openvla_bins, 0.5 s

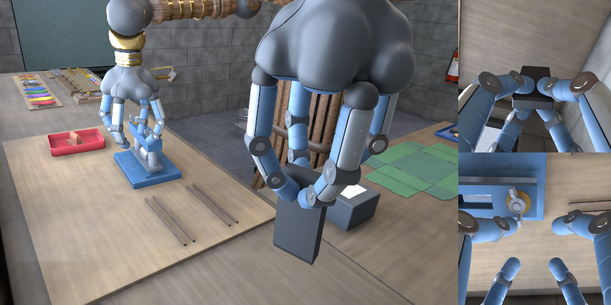R -242 -43 825, -7 89 44, -20 42 -88, 66, tips 0 -43 179, 43 0 178, 0 43 179, -42 0 179. L 80 31 335, -7 89 45, 99 -1 16, 17, tips 0 18 178, 17 3 177, -4 -18 178, -19 -4 177. Base. Camera 1362, 7 -90 -44

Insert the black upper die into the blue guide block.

131 123 138 127 130 128 87 128 128 128 128 128 128 128 128 128 128 128 128 128 128 128 128 128 128 2 128 128 128 128 128 128 128 128 128 128 128 128 128 128 128
